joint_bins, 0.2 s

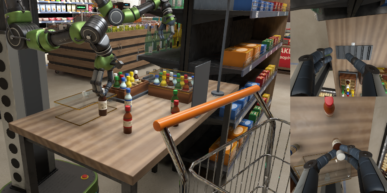R joints 4 7 97 30 -98 103, 513 -220 975, -3 -17 -99, -19 -97 17, 5, tips 0 -11 144, 12 11 146, -12 11 146. L joints 48 30 84 29 -101 121, 483 617 1101, -15 5 -99, 93 -34 -16, 32, tips 0 26 145, 12 -24 147, -12 -24 147. Torso joints 788. Base. Camera 1004 -1033 1283, -35 88 -32, 93 37 3

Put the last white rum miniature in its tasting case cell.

112 130 145 127 119 151 0 128 132 125 128 125 126 128 124 126 128 128 128 128 128 128 66 128 128 128 128 128 128 128 128 128 128 128 128 128
